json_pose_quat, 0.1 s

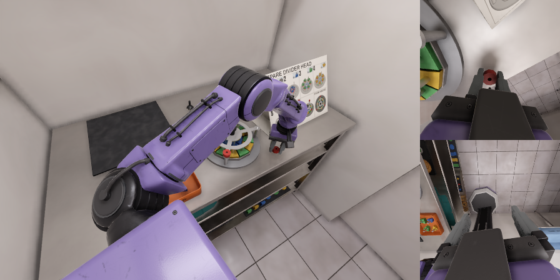R 388 -170 385, 0 0 -100, 0 -100 0, 94. L 623 261 35, 0 0 -100, 56 -83 0, 29. Base. Head 52 48. Camera 98 62 629, 41 53 -74, 79 -62 0
{"right": {"position": [0.388, -0.170, 0.385], "rotation": [0.001, -1.000, -0.001, 0.000], "gripper": 0.094}, "left": {"position": [0.623, 0.261, 0.035], "rotation": [0.001, 0.956, 0.293, 0.000], "gripper": 0.029}, "base": [0.000, 0.000, 0.000], "head": [0.906, 0.838]}

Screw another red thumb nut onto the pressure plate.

{"left": {"position": [0.623, 0.261, 0.039], "gripper": 0.000}}
